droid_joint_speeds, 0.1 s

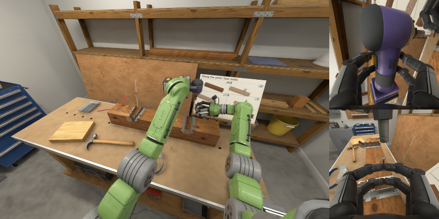R joints 27 24 49 37 108 -113 57, 690 -238 248, 49 81 -33, 86 -51 0, 0, tips 18 -7 131, 18 7 131, -18 6 130, -18 -6 131. L joints -33 26 71 30 7 -69 34, 728 -164 398, 87 -35 -36, -37 5 -93, 44, tips 19 38 146, 18 -22 145, -18 -24 145, -18 32 146. Torso joints 744. Base. Camera 124 -8 703, 78 -4 -62, -5 -100 0

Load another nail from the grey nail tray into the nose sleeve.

[-0.03, 0.00, 0.00, -0.11, -0.06, 0.10, -0.14, 1.00, 0.000, -0.009, 0.009, 0.000, 0.000, 0.000, 0.000, 0.000, 0.000, 0.000, 0.000, 0.000, -0.01, -0.10, 0.00, 0.05, -0.04, 0.06, 0.00, 0.77, 0.000, 0.000, 0.000, 0.000, 0.000, 0.000, 0.000, 0.000, 0.000, 0.000, 0.000, 0.000, 0.039, 0.000, 0.000, 0.00]
